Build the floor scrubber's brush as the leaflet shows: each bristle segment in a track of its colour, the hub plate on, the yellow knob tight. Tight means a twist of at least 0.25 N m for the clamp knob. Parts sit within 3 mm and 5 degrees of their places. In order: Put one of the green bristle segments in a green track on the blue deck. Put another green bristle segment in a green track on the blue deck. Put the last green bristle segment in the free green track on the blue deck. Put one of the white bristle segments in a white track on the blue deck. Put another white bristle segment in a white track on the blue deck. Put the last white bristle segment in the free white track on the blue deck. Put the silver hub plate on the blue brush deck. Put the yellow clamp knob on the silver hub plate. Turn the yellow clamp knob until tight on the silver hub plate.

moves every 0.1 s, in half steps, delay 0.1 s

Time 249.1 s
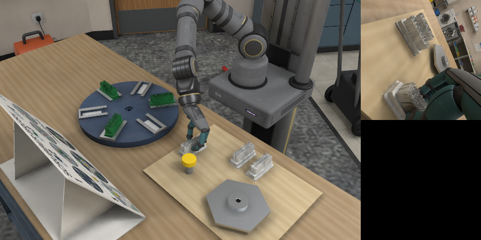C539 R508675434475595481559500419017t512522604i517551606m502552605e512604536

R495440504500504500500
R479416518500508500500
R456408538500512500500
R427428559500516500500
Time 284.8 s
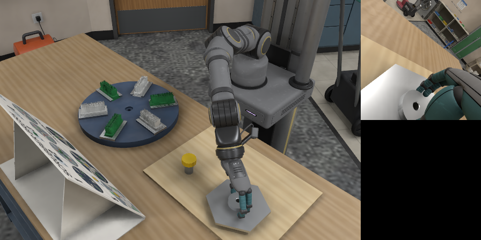C539 R533673382500600500523500403052t512507605i518568605m503575605e530622486

Rt500505500i500495500
Ri500495500
Rt501500500i500495500
Rt501508499m500497500
Rt502524496i499486497m500492499
Rt503537489i499477493m501487498
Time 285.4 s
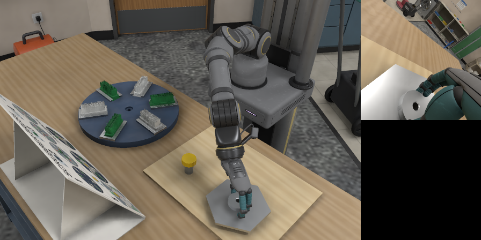C539 R533673383500600500523500403045t512511604i518564605m503572605e529622486

Rt504539487i499474492m501488498
Rt505540485i499471490m500489498
Ri498469490
hold
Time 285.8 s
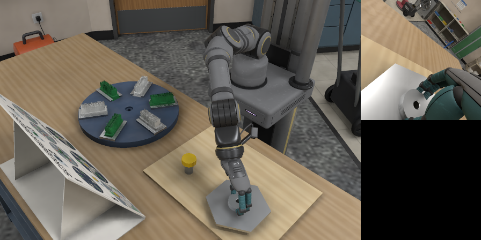C539 R533673383500600500523499403039t511514604i519565605m503565604e529622486

R498496501
R497472500
R496440501500504500500
R493400508494512499500
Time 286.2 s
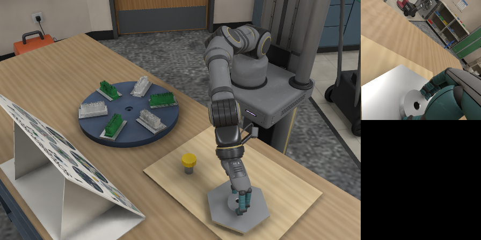C539 R533672383500600500523500403039t514514604i512565605m502564604e530622486

R483376520486522498500t501539485i505468489e492432543
R460392550478528497500e465412586
R434426579470532497500
R416462602469532498500
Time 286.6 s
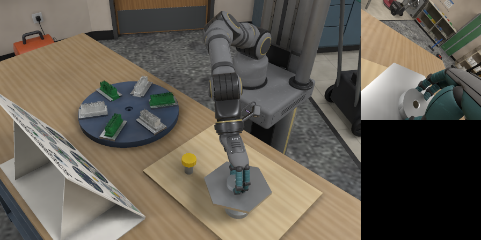C539 R528654387501599490510490401037t508515604i523564606m503565604e526610496

R409484615469532498500
R408494618474532499500t510538486i494471490
R407498619483532500500
R408498618490532500500t512538486i493471489m500491498
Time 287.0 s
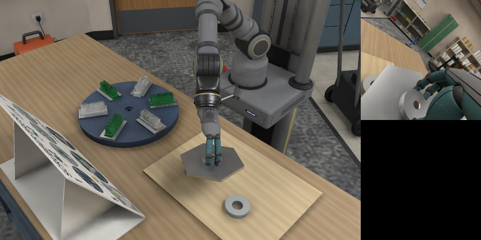C539 R513652405498597475492474404037t506515604i526563605m503565604e524596518

R407498617496534501500
R409498615498534501500t513538485i490471489
R409498615500534500500t514538485i488470488m501492498
R409500615502532499500
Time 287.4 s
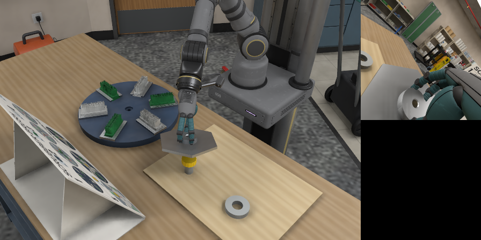C539 R499652423492596473475472407036t508515604i525563606m502563604e529590531

R409500615502532499500
R412500616503532500500t508540484i498468488m501494498
R412500616504532499500t503540484i501469489
R412500616508532497500
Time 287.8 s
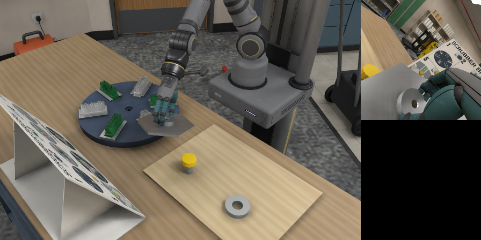C539 R486652438489596475461472412038t519513605i518564606m503562604e532588539

R412502616512532493500t500540484i494468488m501496499e511498542
R412504616517534490500t506540484i485468487e505500534
R412504616519534486500t511539484i485467486m501496499e499502526
R413504617519534486500e497504520
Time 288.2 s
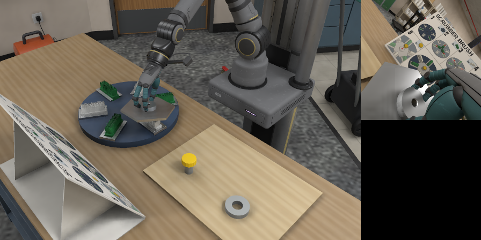C539 R470653459489598485443481420037t511515604i523564606m503564604e534587547

R414510616518532487500t511539485i494466487m501492498
R426530605511528492500i498467488m501493498
R437554589506524495500t502539485i501468489
R458570561
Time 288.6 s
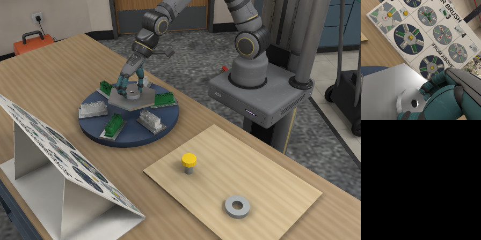C539 R459656475493600493431490428037t522514604i516565605m503563604e533588549

R478572534t497539485m501495499
R491552514
Rt497539485i498466487
hold
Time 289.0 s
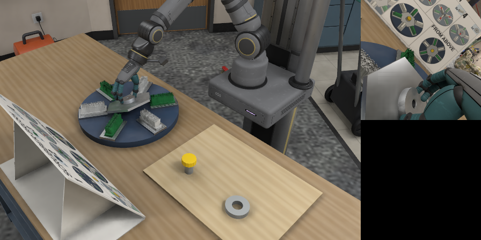C539 R455667481494600494428491431037t516514605i518566606m504563604e530590550

hold
Ri503468489m502494499
R495502494t504537483i502488497m500490498
R493500490t504535483i500495500m499491498
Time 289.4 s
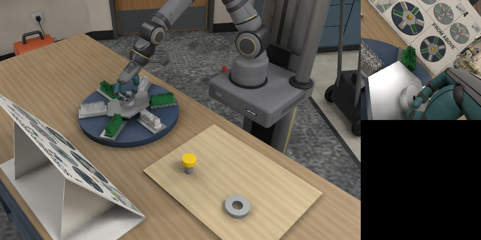C539 R456667482493600494428491432009t514525603i517535595m505558603e530590550

R492502489t504534484i500498502
R495498494t502523492i500509506m500503501
R497496500t500498501i501528510m500518504
R498492501t499479501i502541510m500521505
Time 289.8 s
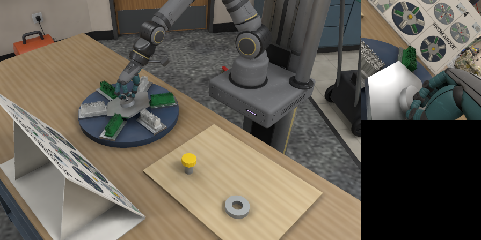C539 R456667482494600494428491432012t513523604i518539601m504556603e530590550

R498490501t499476500i501537505m500521502
R501486502t499480499i500521499
R501484502t500492499
R500484500
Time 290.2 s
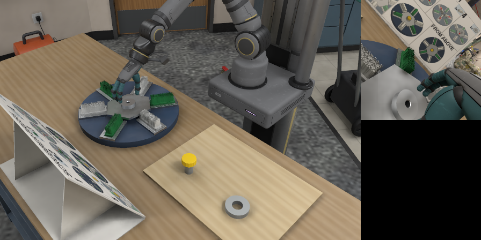C539 R456665482493600494428491432061t512502604i518576605m504576605e531590551

R500486500
hold
hold
hold
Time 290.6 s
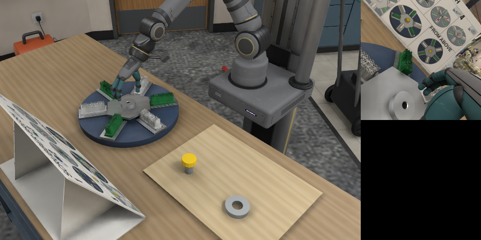C539 R456663482493600494428491432064t513501604i518577605m504577605e532589551

hold
R496508495498502494500
R492518493496506488500
R490526490494510482500
R491530492493510480500
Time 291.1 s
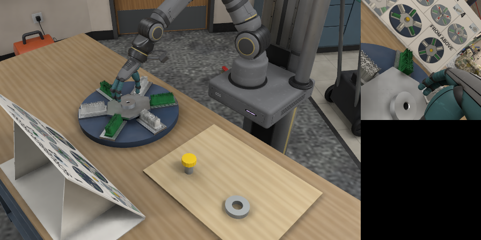C539 R456665482497600493426493433064t513501604i518577605m504577605e531590551

R494534492494510485500
R498534494496508488500
R499526496497504492500
hold
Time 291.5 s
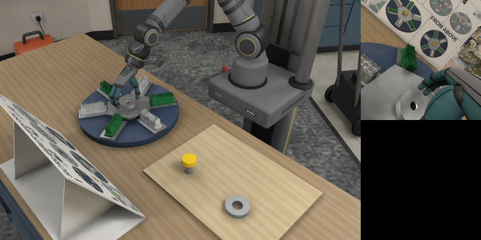C539 R455670480505599490422498437064t513501604i518577605m504577605e525593550

hold
R500504500
Rm499500500
hold
Rt500504500i500495500m499497500
Rt500506500i500493500m500495500
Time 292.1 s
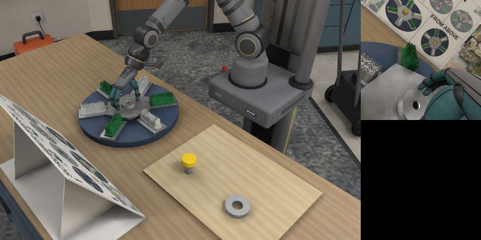C539 R455671480506599489422497437063t513501604i518577605m503577605e525593551

Ri500493500
Rt500506500i500493500m500499500
Rt500505500i500494500
Rt500505500i500495500
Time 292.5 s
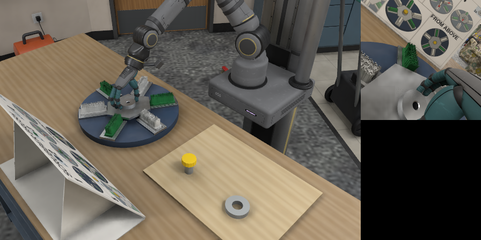C539 R455671480506599489422498437054t513506604i518569605m504576605e525593551

Rt500505500i500495500
Rt500505500
Rt500505500i500495500
Rt500507500i499496500m500497501
Rt501522497i499486498m500492500
Rt503536490i499477494m500487499
Rt504539486i499474492m500487498
